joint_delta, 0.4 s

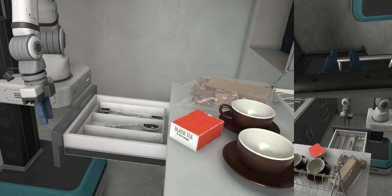R joints 73 17 142 25 20 -97, 186 -310 725, 15 0 -99, -1 100 0, 26. Torso joints 336. Camera 560 -951 1121, -8 91 -41, 99 12 6

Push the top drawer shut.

R504541506578457415500
